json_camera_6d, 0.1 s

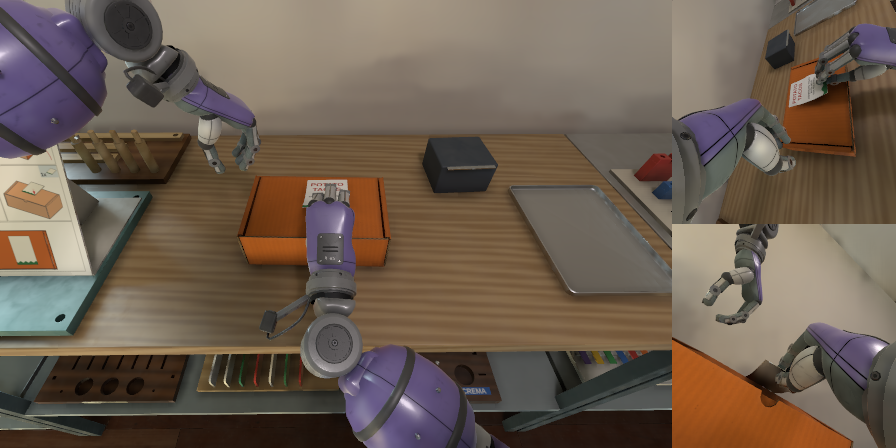R -18 -31 496, 2 -42 91, 1 -91 -42, 0, tips 15 41 124, 20 52 125, 5 53 124, -12 50 121. L -170 -98 497, -19 67 71, -82 29 -50, 21, tips 15 -29 124, 21 -65 125, 4 -65 125, -13 -65 121. Base. Head 0 48. Camera 1301, 0 -67 -74
{"right": {"position": [-0.018, -0.031, 0.496], "rotation": [-1.000, -0.014, 0.013, 0.007, -0.906, -0.424], "gripper": 0.000, "thumb": [0.015, 0.041, 0.124], "index": [0.020, 0.052, 0.125], "middle": [0.005, 0.053, 0.124], "ring": [-0.012, 0.050, 0.121]}, "left": {"position": [-0.170, -0.098, 0.497], "rotation": [0.544, 0.677, -0.495, -0.817, 0.293, -0.496], "gripper": 0.021, "thumb": [0.015, -0.029, 0.124], "index": [0.021, -0.065, 0.125], "middle": [0.004, -0.065, 0.125], "ring": [-0.013, -0.065, 0.121]}, "base": [0.000, 0.000, 0.000], "head": [0.001, 0.836]}

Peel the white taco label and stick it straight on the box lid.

{"right": {"position": [-0.018, -0.020, 0.502], "rotation": [-1.000, -0.015, 0.013, 0.007, -0.886, -0.463], "gripper": 0.000, "thumb": [0.015, 0.046, 0.121], "index": [0.020, 0.047, 0.123], "middle": [0.005, 0.051, 0.123], "ring": [-0.012, 0.050, 0.121]}, "left": {"position": [-0.170, -0.098, 0.497], "rotation": [0.544, 0.678, -0.495, -0.817, 0.293, -0.496], "gripper": 0.021, "thumb": [0.015, -0.029, 0.124], "index": [0.021, -0.065, 0.125], "middle": [0.004, -0.065, 0.125], "ring": [-0.013, -0.065, 0.121]}, "base": [0.000, 0.000, 0.000], "head": [0.001, 0.836]}
